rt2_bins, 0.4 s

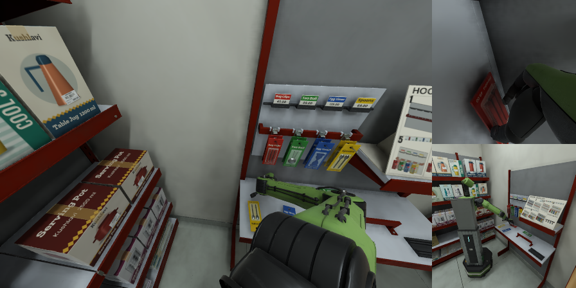R 234 -652 25, -48 -47 -74, 71 -71 0, 26, tips 14 18 124, 15 73 125, 6 44 63, -10 43 56. Base. Head -44 38. Camera 112 -61 732, 56 -55 -62, -70 -71 0

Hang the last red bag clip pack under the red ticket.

0 133 135 145 121 128 136 226 129 124 129 128 132 129 128 128 130 128 128 128 128 128 128 128 128
